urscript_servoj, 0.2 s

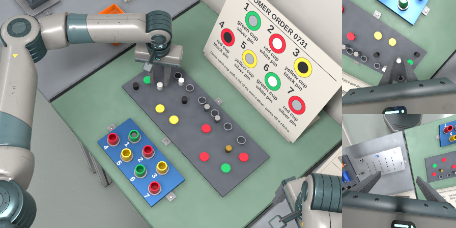R joints 103 5 -83 69 -81 102 -115, 662 38 216, 0 0 -100, 0 100 0, 128. L joints 94 80 -94 95 91 -89 79, 517 597 48, 0 0 -100, -89 45 0, 32. Torso joints 619. Camera 323 -109 1267, 14 43 -89, 96 -30 1
servoj([1.7895, 0.0953, -1.4516, 1.1981, -1.4176, 1.7769, -2.0092]) # right
rq_move(0) # right
servoj([1.6373, 1.3892, -1.6411, 1.6629, 1.5816, -1.5609, 1.3720]) # left
rq_move(192) # left
set_torso([0.619])

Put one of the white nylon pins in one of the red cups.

servoj([1.6342, 1.3898, -1.6427, 1.6659, 1.5790, -1.5558, 1.3747]) # left
